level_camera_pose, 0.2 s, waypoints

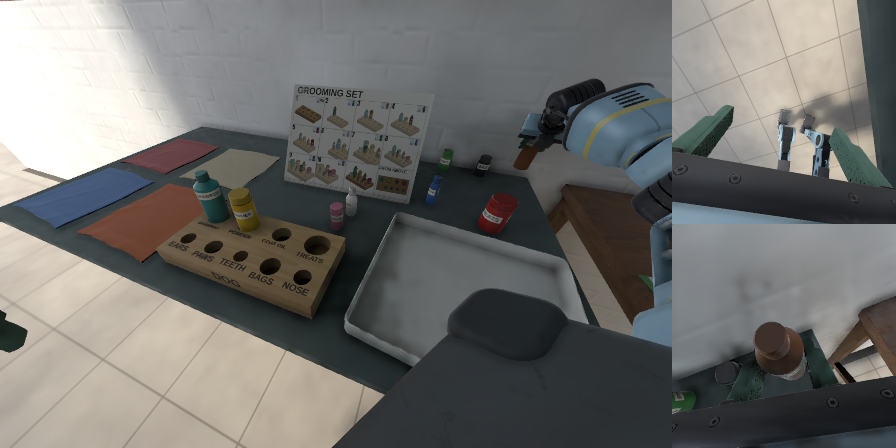R 595 273 669, 37 71 60, 85 -1 -52, 41. L -363 223 55, 0 100 0, 81 0 58, 110. Base. Head -35 41. Camera 403, 0 66 75, 100 0 0
R649568417537571560585499448041 L409556264500600500581500558110 B500500500 E500500

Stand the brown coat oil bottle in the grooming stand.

R643561411536571560586499450038 E501500
